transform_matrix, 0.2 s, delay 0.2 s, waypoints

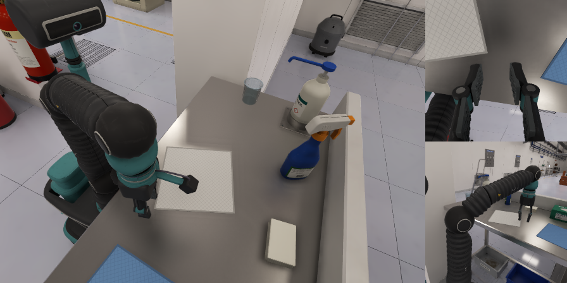R 398 -136 943, -1 0 -100, 25 -97 0, 33. Camera 573 -294 1410, -19 63 -76, 92 38 9
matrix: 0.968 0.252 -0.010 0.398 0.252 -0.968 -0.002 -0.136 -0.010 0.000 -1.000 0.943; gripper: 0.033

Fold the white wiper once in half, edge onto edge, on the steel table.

matrix: 0.931 0.365 -0.005 0.469 0.365 -0.931 0.004 -0.087 -0.003 -0.005 -1.000 0.909; gripper: 0.024
